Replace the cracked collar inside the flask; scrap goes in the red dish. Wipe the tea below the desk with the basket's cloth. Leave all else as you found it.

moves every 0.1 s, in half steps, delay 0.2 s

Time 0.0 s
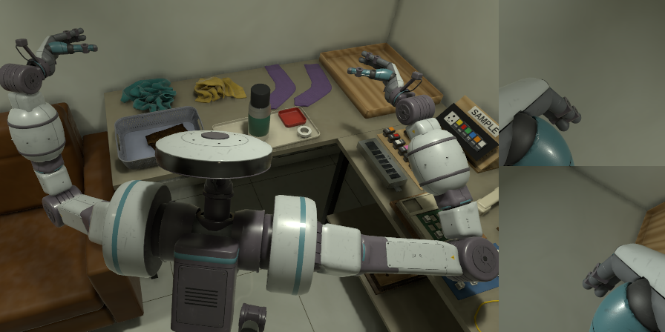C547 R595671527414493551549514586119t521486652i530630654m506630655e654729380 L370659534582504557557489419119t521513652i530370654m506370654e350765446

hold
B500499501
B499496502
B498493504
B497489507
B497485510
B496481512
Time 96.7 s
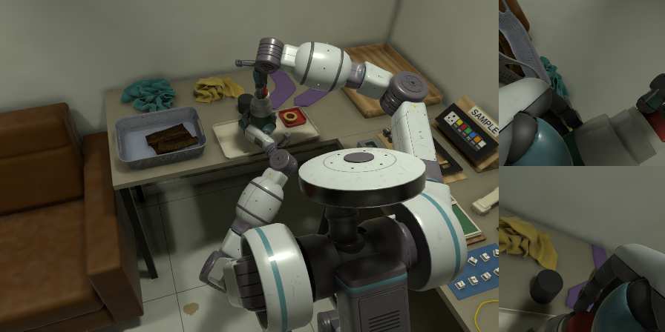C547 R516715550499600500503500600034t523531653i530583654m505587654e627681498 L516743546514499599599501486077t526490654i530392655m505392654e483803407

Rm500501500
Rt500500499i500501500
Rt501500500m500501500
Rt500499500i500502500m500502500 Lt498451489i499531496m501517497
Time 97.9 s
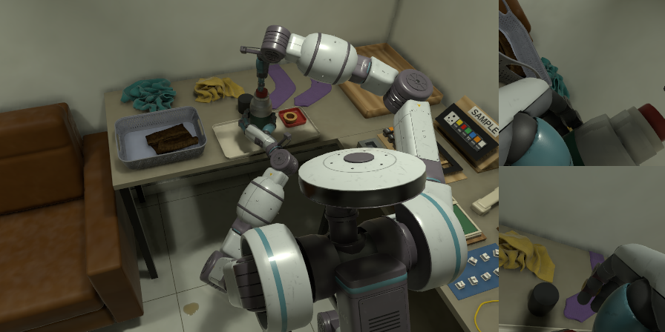C547 R517705559484599500503501600074t522512653i530605654m506607655e632681498 L516743546513499599599501487077t526490654i530392655m506392654e484803407

R521540601500496538500t500491500i500508500m500508500e542564500
R519562585502498538500i500503500m500504500e544578499
R517588570502498538500m500501500e551594493
R514602554502498540500m500498500e551600489
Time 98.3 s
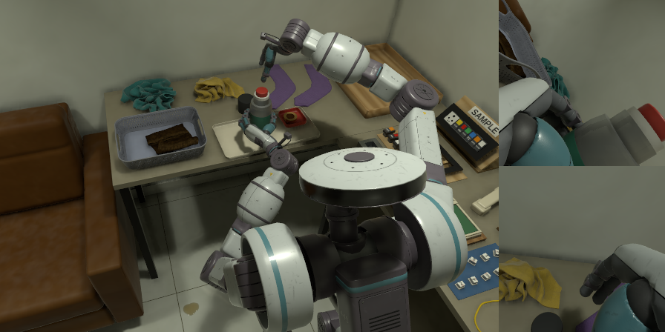C547 R520710578462593498500502600095t521501653i530616654m506618655e640694498 L516743546513499599599501487077t526490654i530392655m506392654e484803407

R512612537500496540500e552604483
R510616523500496540500e546604481
R506614515500498538500e541600476 Lt497451489
R503592506501498532500e531582477
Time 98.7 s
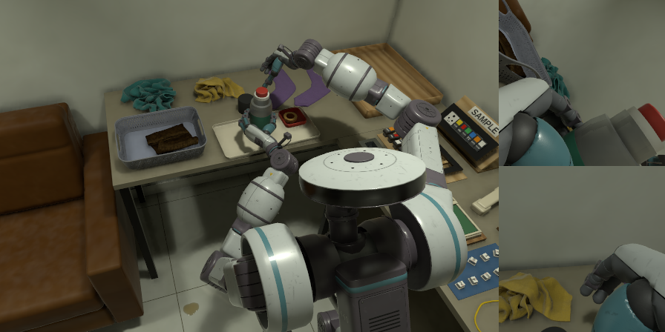C547 R522734588436577497497501600096t521500653i530616654m506616655e649714495 L516743546513499599599501487077t526490654i530392655m506392654e484804407

R502568500501498524500e522560482
R500536500
R500516500
R498500500500500502500
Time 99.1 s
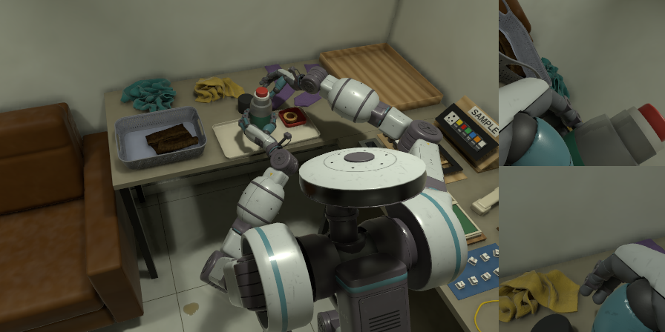C547 R522747589424565496495500600096t521500653i530616654m506616655e654727492 L516743546513499599599501487077t526490654i530392655m506392654e484803407

hold
R498504502
R479506504
R461512504
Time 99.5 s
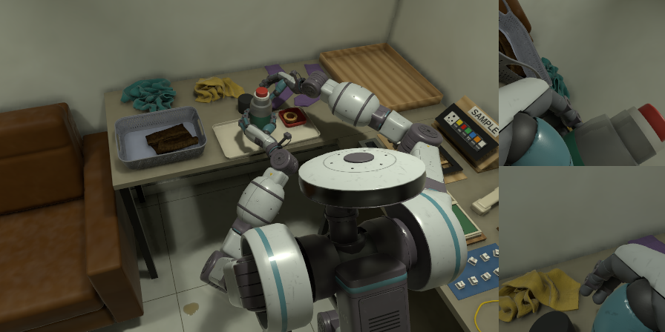C547 R522748589423564496495500600096t521500653i530616654m506616655e654727492 L516743546513499599599501487077t526490654i530392655m506392654e484803407

R445520502
R443530502500498500500
R444538500e453512509
R448542498t500502500i500497500m500499500
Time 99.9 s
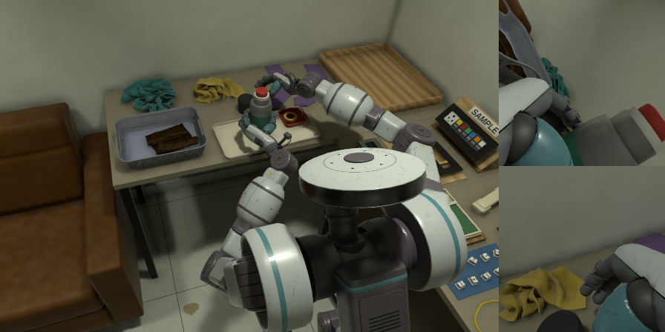C547 R514751590423564496495500600096t521500653i530616654m506616655e645729494 L516743546513499599599501487077t526490654i530392655m506392654e484803407

R456534497t500506500i500493500m500495500
R466530498t500509500i500491500m500492500
R482516500t500511500i500490500m500490500
Rt500511500i500489500m500489500
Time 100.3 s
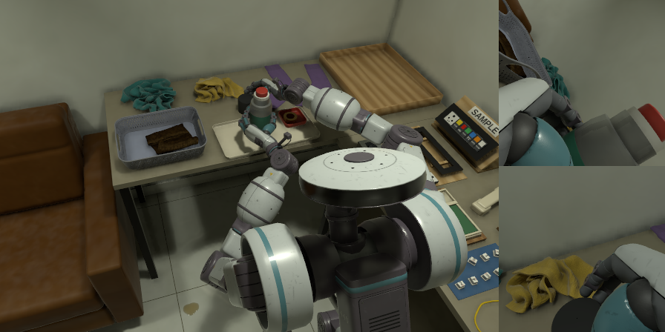C547 R504758589423564495494500600088t522504653i530611654m506613655e637732495 L516743546513499599599501487077t526490654i530392655m506392654e484803407

Rt500511500i500489500m500489500
Rt500503500i500489500m500489499
Rt500508500i500496500m500498499
Rt502529496i500486498m500494498
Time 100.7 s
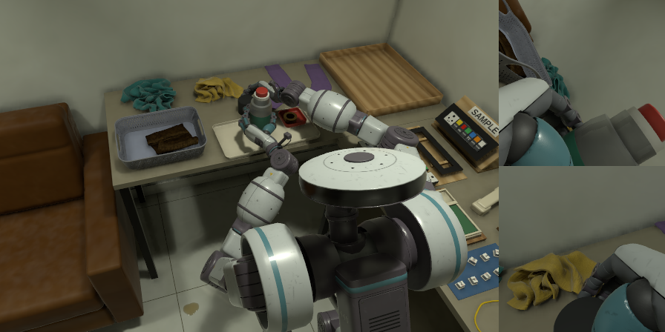C547 R502760589423564496494500600067t522513653i530599654m506602655e637733495 L516743546513499599599501487077t526490654i530392655m506392654e484803407

R500502502t503548489i500476495m500489497
Rt504550488i499471494m500485497
Rt504550486i499467492m501481496
Rm501480496
